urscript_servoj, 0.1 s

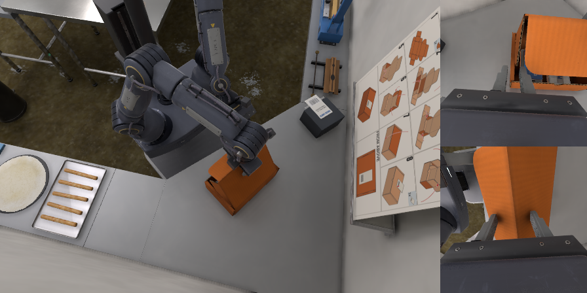R joints -55 44 -48 72 13 88 -77, 467 -37 183, -13 0 -99, 99 -1 -13, 63. L joints -91 20 -59 136 -92 24 114, 414 83 128, 77 -1 -64, -1 -100 0, 22. Torso joints 406. Base. Camera 649 -256 948, -32 26 -91, 66 75 -2
servoj([-0.9645, 0.7610, -0.8361, 1.2586, 0.2318, 1.5399, -1.3444]) # right
rq_move(110) # right
servoj([-1.5967, 0.3559, -1.0301, 2.3709, -1.6014, 0.4105, 1.9944]) # left
rq_move(205) # left
set_torso([0.406])
set_base([0.000, 0.000, 0.0000])

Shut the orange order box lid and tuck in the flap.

servoj([-0.9830, 0.7518, -0.8427, 1.2888, 0.2254, 1.5028, -1.3406]) # right
rq_move(140) # right
servoj([-1.5829, 0.2271, -1.0802, 2.3570, -1.3947, 0.4375, 1.6586]) # left
set_base([0.000, 0.000, 0.0002])
